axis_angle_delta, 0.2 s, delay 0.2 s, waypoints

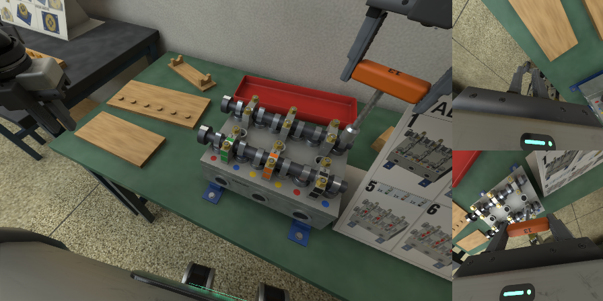R 360 -114 315, 0 0 -100, -50 -86 0, 76. L 300 399 173, 0 0 -100, 43 -90 0, 20. Base. Head 14 53. Camera 112 18 462, 58 15 -80, 25 -97 0

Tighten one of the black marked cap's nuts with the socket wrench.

right position: -5.5 1.8 -3.7; rotation: 0.08 0.14 0.99 1.6; gripper: 6.6
left position: 0.0 0.0 0.0; gripper: 2.0
base: 0.0 0.0 0.0
